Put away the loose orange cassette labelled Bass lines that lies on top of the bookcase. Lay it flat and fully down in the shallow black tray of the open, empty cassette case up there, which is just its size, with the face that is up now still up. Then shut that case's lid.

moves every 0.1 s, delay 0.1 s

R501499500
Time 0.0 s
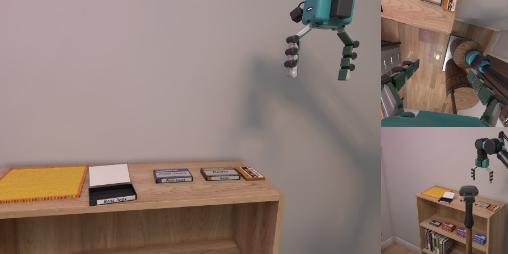C511 R563498390500600500597500523116

R500503503500497500500
R498510510500492501500
R496520519501484502500
R494529528502477502500
R492535533502473502500
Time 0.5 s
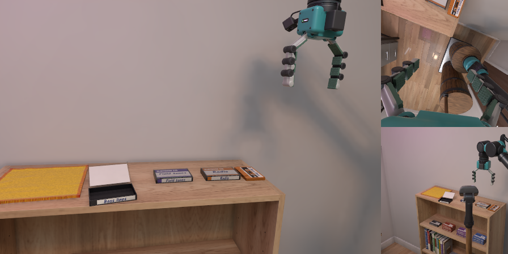C511 R562504396498600500592501539116

R491537535502471503500
R491538536502470503500
R492538537502470503500
R491538537502470503500
R491538537503470503500
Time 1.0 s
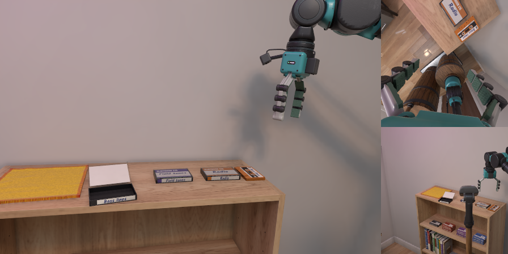C511 R558525415493600500558504581116

R491539537503471502500
R491539537503471502500
R491538537502471503500
R492538536502471503500
R492537533502475502500
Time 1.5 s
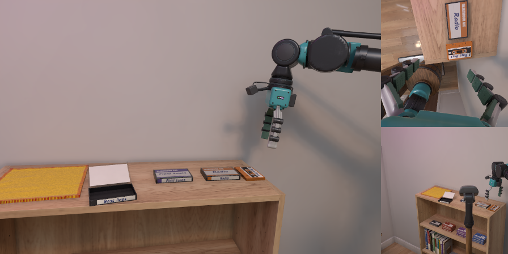C511 R553547436488599498507503600116

R493537528502480502500
R495531522502486501500
R497523515502491501500
R498512509501495501500
R500504503
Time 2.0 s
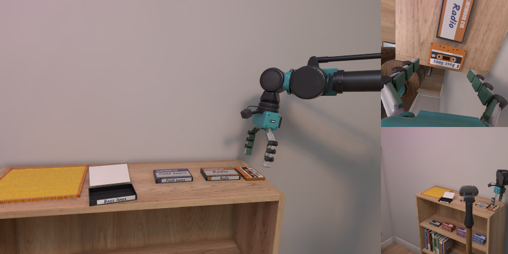C511 R550564448486599497477500597116

hold
hold
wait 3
R501498499
hold
R501498499
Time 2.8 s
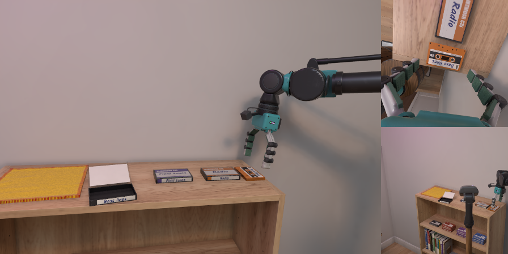C511 R550564448486599497477500597116

hold
hold
R501508499
R501517499500501499500
R501519500
R501515500
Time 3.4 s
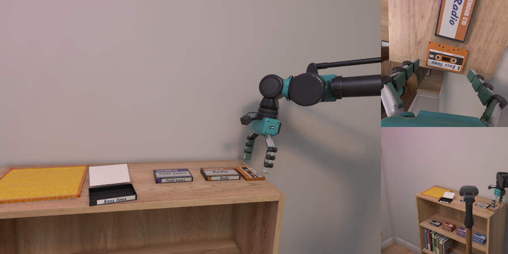C511 R550569448487599497477500597116

R501507499
hold
R500499500
R500499500500500500478
hold
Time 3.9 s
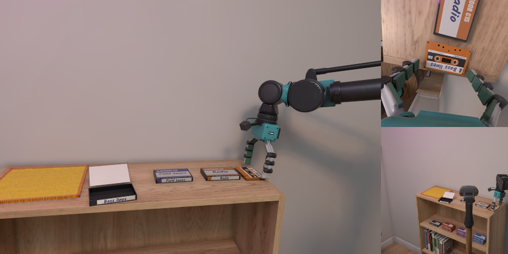C511 R551572448487599497477500597116

hold
hold
hold
hold
hold
hold
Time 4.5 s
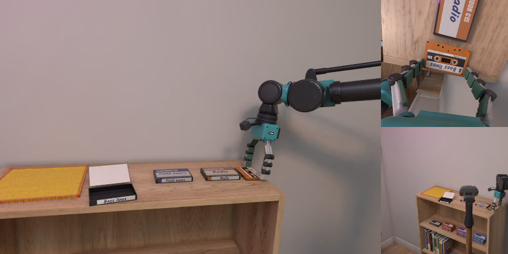C511 R551572448487599497477500597100

hold
R501499499500500500492
hold
hold
hold
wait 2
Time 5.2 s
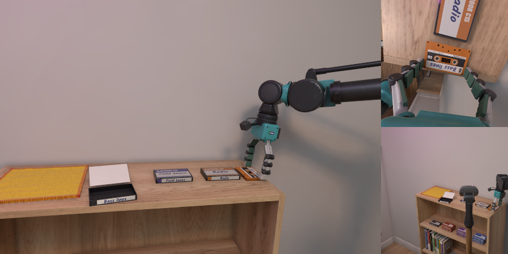C511 R551572448487599497477500597099

hold
R499489499500501500500
R497477498
R493466495500503500500
R487461492500505500500
R476467485499510500500
R465477479499514500500
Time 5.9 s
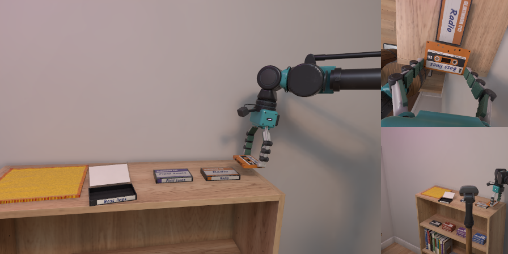C511 R548562447487599497481500598099

R457488475498517500500
R453496473498519500500
R452499472498520500500
R452499472498519501500
R452499472497519501500
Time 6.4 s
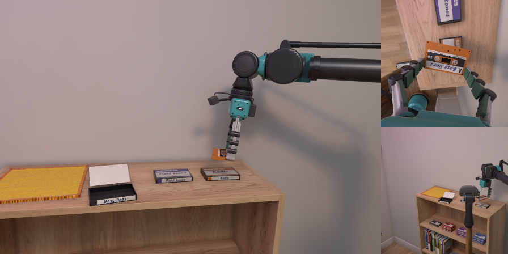C511 R524554434488599499514503599099

R453499472497520501500
R453500472498520500500
R453499472498519500500
R453499473498519501500
R453499473498519501500
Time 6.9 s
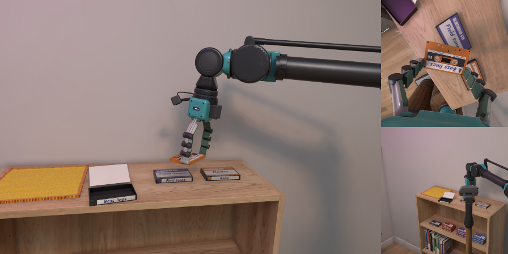C511 R498554420489599500549506587099

R453498473497519501500
R453498473497519501500
R454498473498519500500
R454499473498519500500
R455499473498519501500
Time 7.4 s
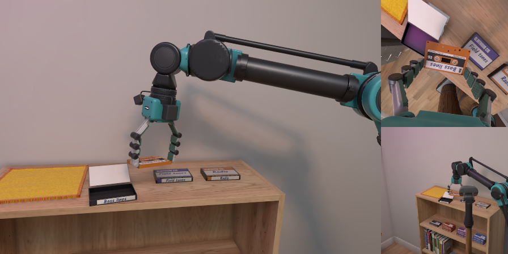C511 R472554406489599500576508564099

R459499475498517501500
R469499481499513501500
R480499488499509501500
R491498494
hold
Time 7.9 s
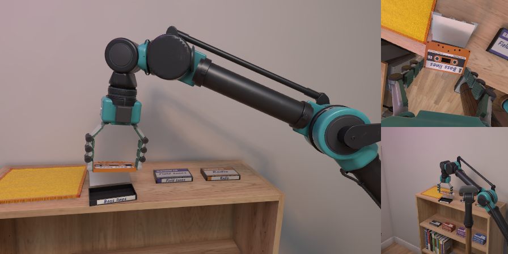C511 R453554395489599501590509542099

R501498500500500500500
hold
hold
R502498499
hold
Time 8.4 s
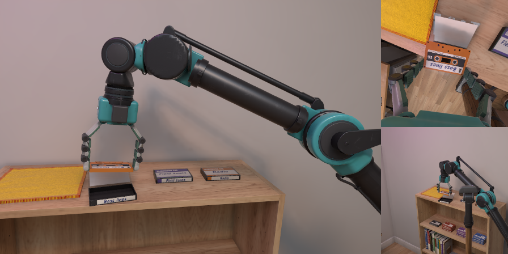C511 R451554395489599501591510539099

R502503499499500499500
R503512497498500496500
R504520496497500493500
R504525496496500491500
R504524497497500492500
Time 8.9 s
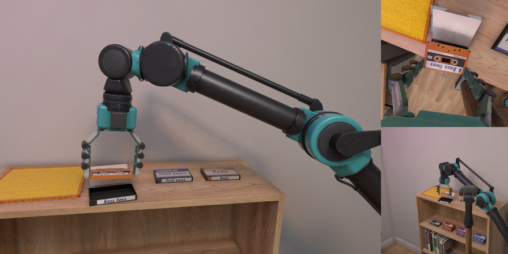C511 R452558394493600499592507539099

R502518499
R501512501
R500507503
R500504502500500500511
hold
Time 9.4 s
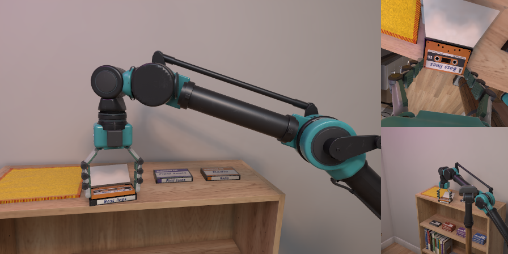C511 R452569394501600495592501539099

hold
hold
hold
hold
hold
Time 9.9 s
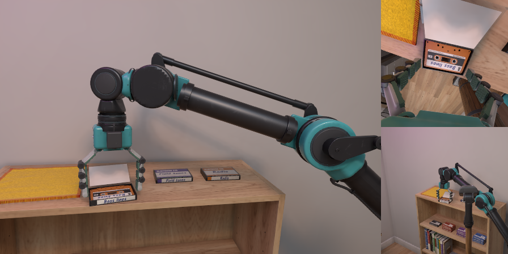C511 R452570394502600495592500539110

hold
hold
R502498500
hold
R502498500
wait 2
R501489501501500503460
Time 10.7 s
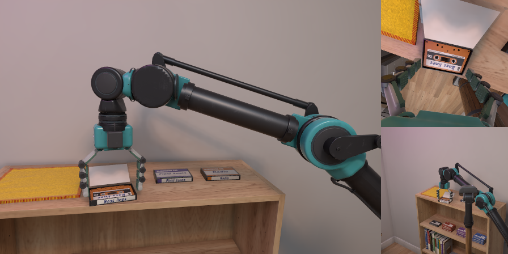C511 R452569394501600495592500539110

R500478504501499506460
R498468510501499510460
R494465519501500513500
R489470530501500514460
R484479541501499513460
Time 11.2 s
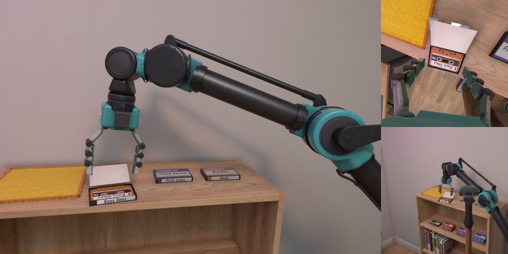C511 R450556400486599497591514540090

R481487546501499513460
R482492545501500512460
R485500540501500509500
R487510532502500505500
R492521518501501500500
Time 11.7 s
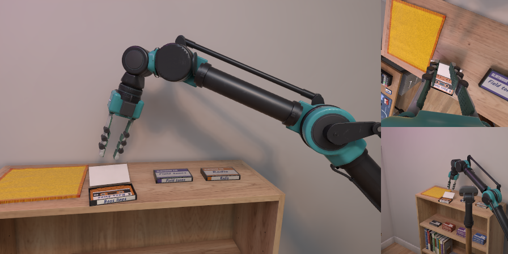C511 R442552421469595498586529541028

R497525504500501496500
R501514495500500497500
R502498488
R505486486
R506482486499500501500
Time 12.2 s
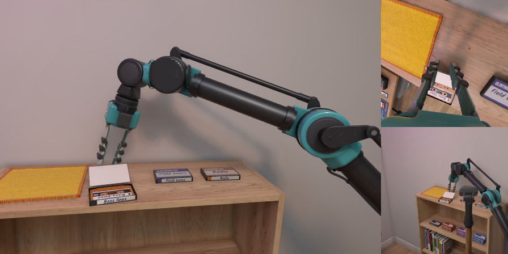C511 R439560423471596499587527541028

R509480485
R510480484
R511482481500500499500
R512486479500500498500
R513491477500500497500
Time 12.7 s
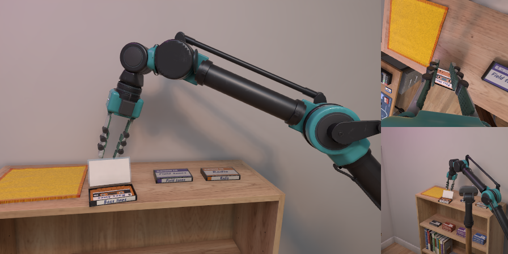C511 R443551416471596498587527541028

R513497477501501495500
R513504475502501493500
R512511474502500492500
R511516474502500491500
R510520475504501489500
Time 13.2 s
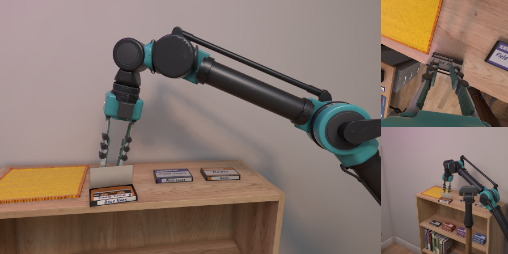C511 R449553401482598501590516540028

R508523480504501489500
R506522485503500490500
R504518492499500492500
R502515496497500495500
R502512501496500498500
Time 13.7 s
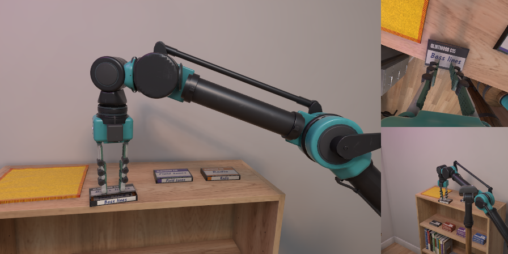C511 R452565393499600504592500540028

R502510500497500499500
R501508500
R500507499500500499497
R500507499500500500496
R501507499500500500509
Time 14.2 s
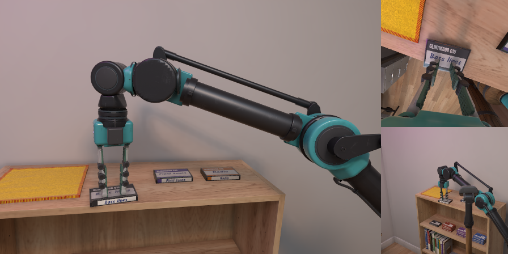C511 R452566393500600501592500540029

hold
hold
hold
hold
hold
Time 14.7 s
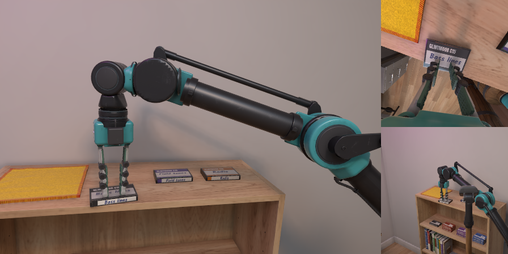C511 R452566393500600501592500540026

R500507499
hold
hold
R500499499
R500491499500500502540
R501480500500500504540
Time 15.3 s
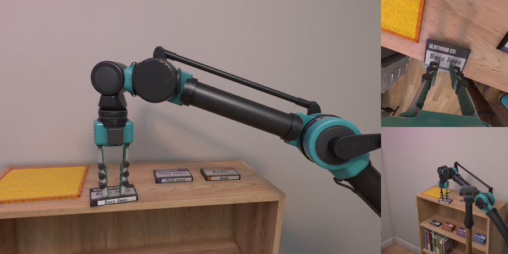C511 R452566393500600501592500540028

R503470500500500505540
R503466500500500508540
R503466499500500509540
R504472500500500508540
R502480500500500506540
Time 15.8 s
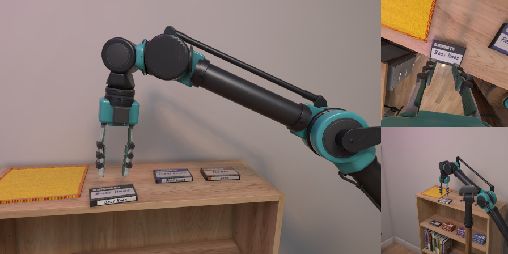C511 R453553393489599501591510540048

R501489500500500504540
R501495499500500502540
hold
hold
hold
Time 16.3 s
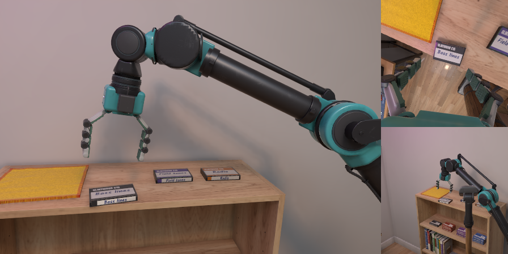C511 R453548393483599501591515540110

hold
hold
hold
hold
hold
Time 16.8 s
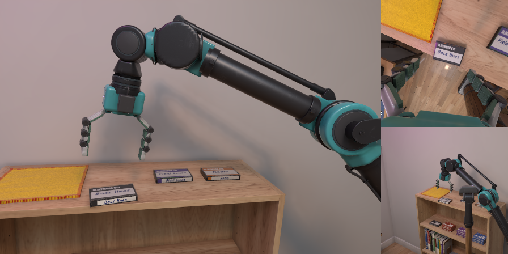C511 R453548393483599501591515540116

hold
hold
hold
hold
hold
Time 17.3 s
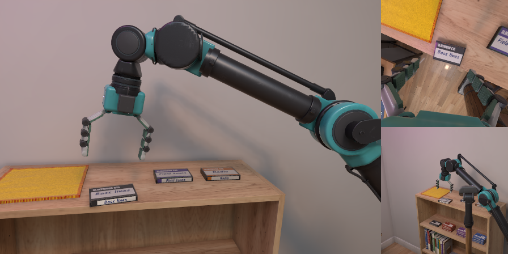C511 R453548393483599501591515540116

done
